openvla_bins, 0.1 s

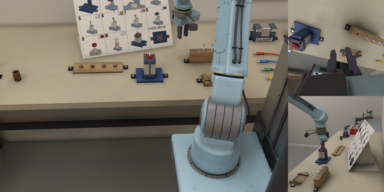R 147 -245 1414, -1 75 66, 82 -37 43, 22. Camera 901, 1 -75 -66

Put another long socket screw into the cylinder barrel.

147 125 134 128 120 121 77
